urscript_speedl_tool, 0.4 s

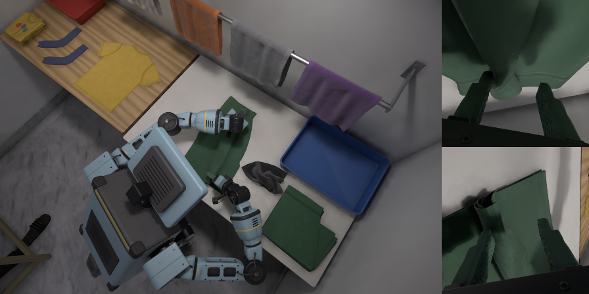R -99 1202 289, -62 58 52, -49 -81 33, 50. L 39 1214 631, 8 79 61, -73 -37 57, 50. Base. Camera 1267, -4 94 35, 100 5 0

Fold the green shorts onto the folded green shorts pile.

speedl(in_tool([-0.004, -0.029, -0.119, 0.30, -0.01, 0.00]), a=5) # right
rq_move(116) # right
speedl(in_tool([-0.019, -0.041, -0.093, 0.18, 0.00, -0.11]), a=5) # left
rq_move(116) # left
set_base([0.000, 0.000, 0.000])
